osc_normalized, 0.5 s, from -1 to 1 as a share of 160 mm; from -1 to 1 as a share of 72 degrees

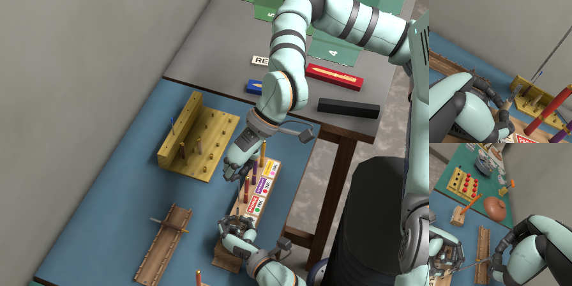R 435 135 1070, 8 2 -100, 61 79 6, 0, tips 14 31 90, 16 44 92, 6 37 54. L 432 133 917, 17 -97 -19, -98 -18 3, 0, tips 15 -30 90, 16 -48 91, 5 -37 54. Base. Camera 319 777 1999, 15 -60 -78, -97 -24 0

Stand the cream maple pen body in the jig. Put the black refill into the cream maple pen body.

[-0.002, 0.002, -0.006, 0.000, 0.000, 0.000, 0.99, 0.000, 0.000, 0.000, 0.000, 0.000, 0.000, 0.000, 0.000, 0.000, 0.008, -0.017, -0.022, 0.031, 0.001, 0.001, 1.00, 0.000, 0.000, 0.000, 0.000, 0.000, 0.000, 0.000, 0.000, 0.000, 0.000, 0.000, 0.000]
